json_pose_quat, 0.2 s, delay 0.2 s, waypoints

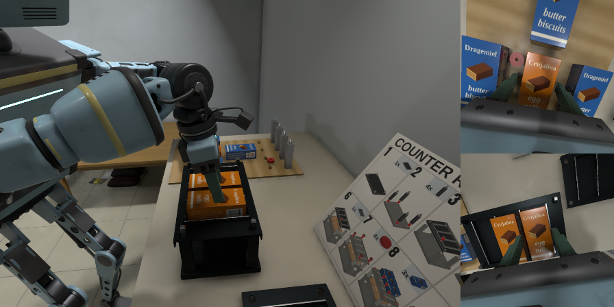R 639 -59 1011, 19 7 -98, 34 -94 0, 58. L 466 339 858, 19 7 -98, 35 -94 0, 77. Base. Camera 772 -440 1307, -23 84 -48, 97 25 -2
{"right": {"position": [0.639, -0.059, 1.011], "rotation": [0.017, -0.980, -0.174, -0.099], "gripper": 0.058}, "left": {"position": [0.466, 0.339, 0.858], "rotation": [0.020, -0.979, -0.176, -0.099], "gripper": 0.077}, "base": [0.000, 0.000, 0.000]}

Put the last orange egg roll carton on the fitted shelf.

{"right": {"position": [0.639, -0.059, 1.010], "rotation": [0.019, -0.979, -0.173, -0.102]}, "left": {"position": [0.465, 0.340, 0.858], "rotation": [0.017, -0.979, -0.176, -0.099], "gripper": 0.053}}
